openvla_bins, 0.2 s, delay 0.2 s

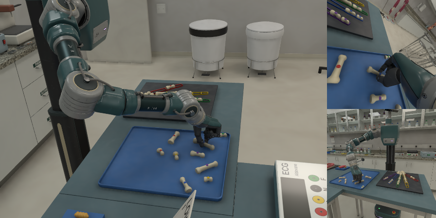R 144 116 1187, 5 88 47, 73 -36 58, 0, tips 15 34 124, 16 55 125, 6 44 73, -10 40 65, -22 39 59. Base. Camera 687, -6 -88 -47

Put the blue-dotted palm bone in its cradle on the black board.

127 119 124 128 128 128 0 128 128 128 128 128 128 128 128 127 128 128 127 128 128 127 128 128 128
